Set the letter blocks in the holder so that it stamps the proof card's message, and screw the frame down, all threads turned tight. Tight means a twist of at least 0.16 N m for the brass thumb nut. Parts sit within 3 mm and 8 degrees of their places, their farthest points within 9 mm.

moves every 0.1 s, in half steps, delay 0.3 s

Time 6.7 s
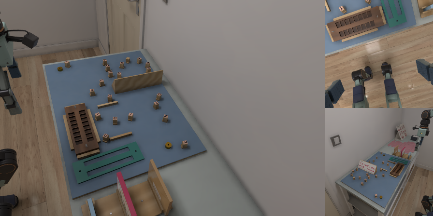C546 R417619368501600500537500407138e331530364

hold
B501501500
B503505501
B507510501
B510515502
B513520503
B516524503
B518528503
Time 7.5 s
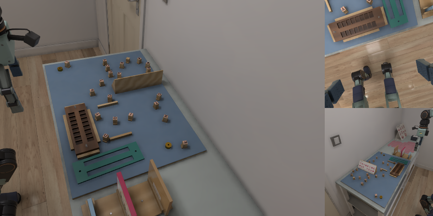C546 R417619371501600500537500407138e331530366

B520531504
B522533505
B523535505
B523536504
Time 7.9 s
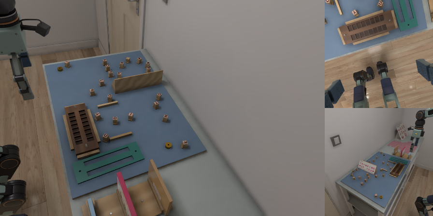C546 R420619384501600500537500407138e334530378

B524537504
B524536505
B523535505
B521533504
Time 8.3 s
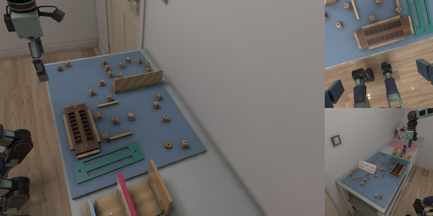C546 R423619403501600500539500408138e337530397

B520531504
B519528504
B516525503
B513521503
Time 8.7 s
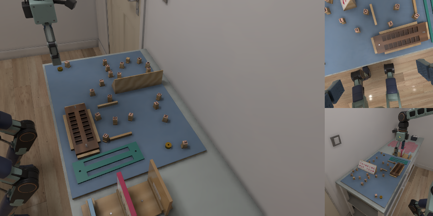C546 R426619423501600500540500408138e340530415

B511516502
B508511502
B504506501
hold
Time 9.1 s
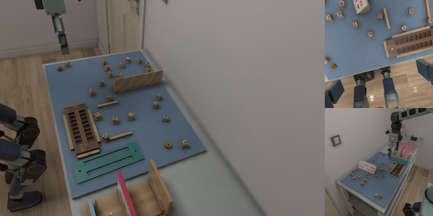C546 R428619438500600500541500409138e343530429

hold
hold
hold
R502512501500500500460
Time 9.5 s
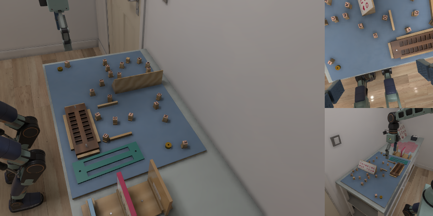C546 R429619442501600500541500409138e343530433

R502524504500500500460
R512538515501498498460
R523546527501496498460
R540550544501494496460
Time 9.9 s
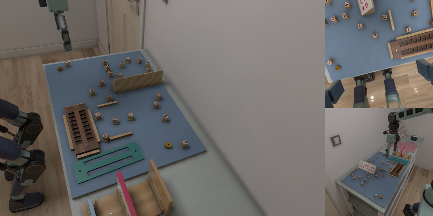C546 R429620442501600500541500409138e344530432

R553550557502490494460
R561548570504488493460
R565544572504488493460
R568542575504488491468
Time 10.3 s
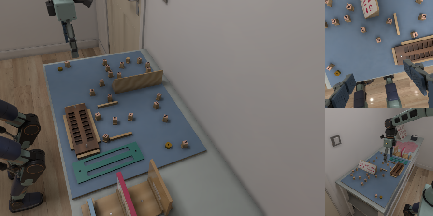C546 R434629447502600501544500410092e351531434

R568542577504488491500
R568542577506488492500
R568540575506488492500
R567540576506486492500
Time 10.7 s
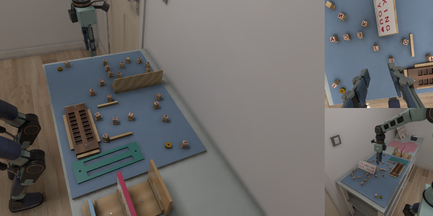C546 R448639463506600504552500414034e365537439

R568540577506486492500
R568540577506488492500
R570540579506488492500
R568540577506488492500
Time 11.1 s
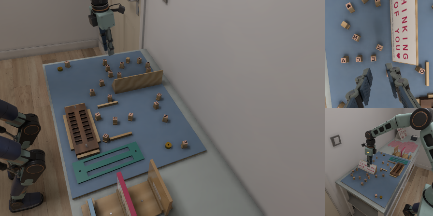C546 R463648480510599508560500420031e380546445

R570542576506488492500
R568542575507488493500
R565542572507488493500
R554540560504490493500
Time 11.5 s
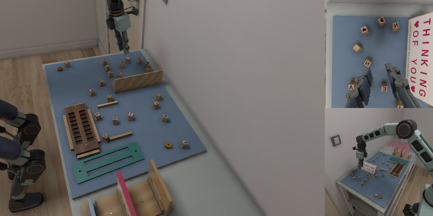C546 R478658497514598512567500426031e393560453

R541538547504492493500
R525530527
R513524513
R504512505
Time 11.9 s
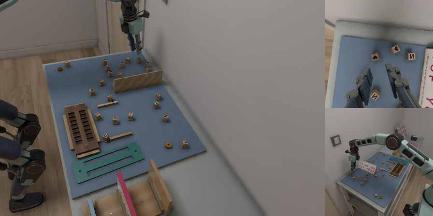C546 R491667513516597517573500431031e404579461

hold
hold
R501500498
hold
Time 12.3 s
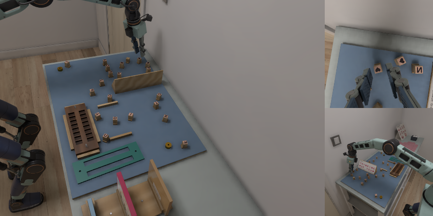C546 R494672517517597519574500433031e406586463

hold
R498502506
R498506511
R497518508
R499532502
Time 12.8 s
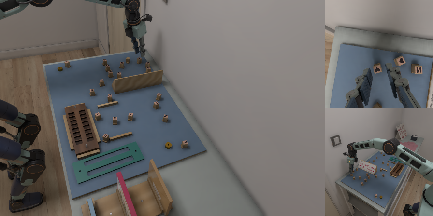C546 R494672516518597519574500433031e406586463

R500540500
R500538500
R500532500
R500522500500500500480
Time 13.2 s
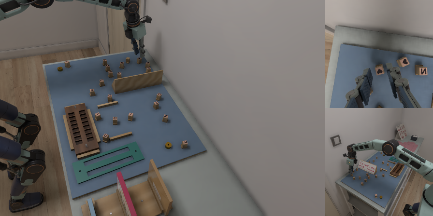C546 R494676518518597519574500433031e406588464

R500512500
hold
hold
hold
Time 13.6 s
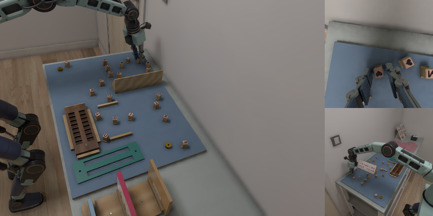C546 R494683518517597519574500433029e408591464

hold
R500498500500500500493
R500486500500500500504
R500472500
R499452497500502500500
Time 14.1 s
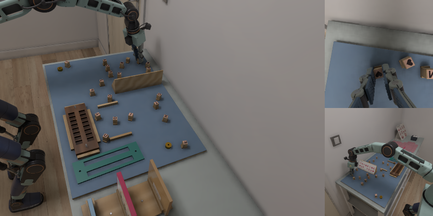C546 R494684518518597519574500433017e408591464

R497436491500506500500
R490424469500520500500
R483422443500536500500
R472436416499556502500
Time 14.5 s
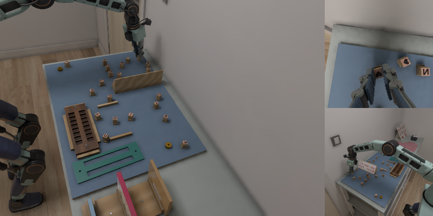C546 R494676517518597519573500432017e407588464

R467458398499572502500
R464474389500580500500
R462484388499582502500
R461492387499584502500
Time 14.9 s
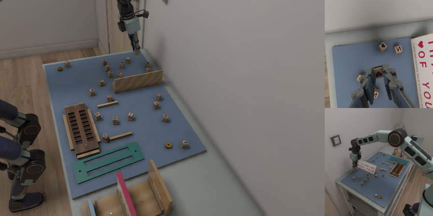C546 R489661503523596512546500411017e399570460

R463496386497584501500
R462498388497584501500
R463502391499584502500
R462504388499586502500
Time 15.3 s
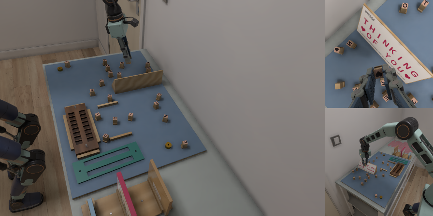C546 R481658478526596497485501401017e387555458

R463506391499584502500
R462506392497584501500
R463508391497584501500
R461510389500584500500
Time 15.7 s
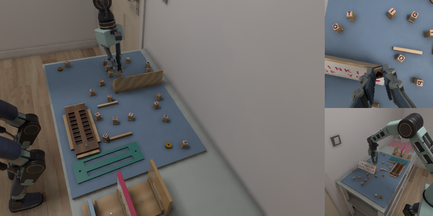C546 R473659453518597482429501430017e382551459

R461510389500586500500
R461510389497584501500
R462510392497584501500
R462512392500584500500
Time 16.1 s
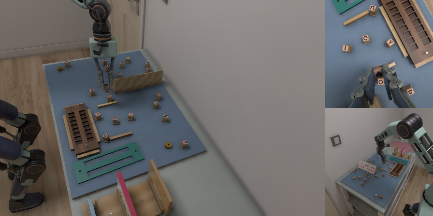C546 R464661429504597475401500487017e384553458

R462514388500584500500
R463518391498580499500
R462520395498576499500
R469520414498562499500
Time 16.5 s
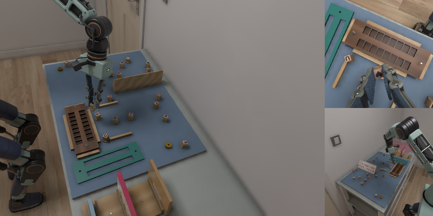C546 R456663405487597478413500550017e391557453

R475522433500546500500
R486522459498528499500
R493520478497512501500
R497514493499504502500
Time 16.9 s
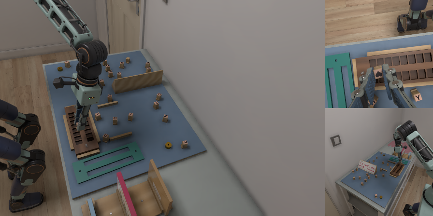C546 R448668383478597487451500587017e399564442

hold
hold
hold
hold
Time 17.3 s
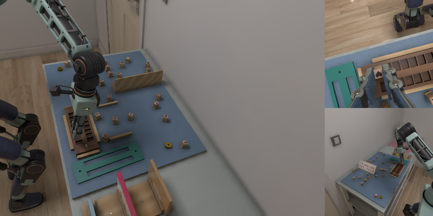C546 R447671379476596489459500591017e402568438

R503516499499500497500
R503532499499500494500
R503534499
R502528501
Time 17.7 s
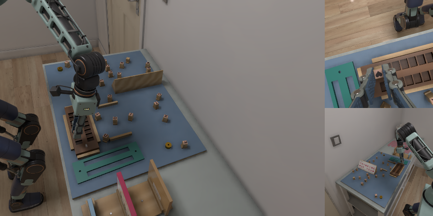C546 R447672379476597489459500591017e402568438

R500522500
R500516500
R500512500
R500512500
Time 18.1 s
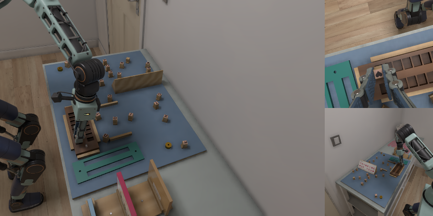C546 R447679379478597489459501591017e404570438

R500508500
hold
hold
R500502500500500500510
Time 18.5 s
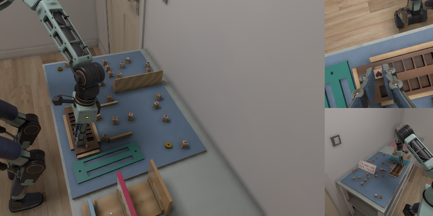C546 R447681379478597489459501591017e405571438

R500502500500500500508
hold
R500500500
R500492500
R500482500
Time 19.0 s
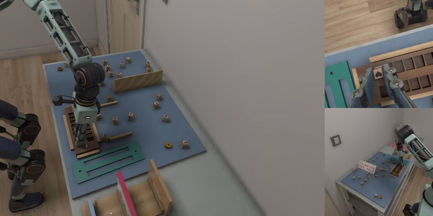C546 R447682379478597489459501591023e405572438

R501468506500494500500
R504458512500486500500
R508462527501470498506
R514476543503448495500
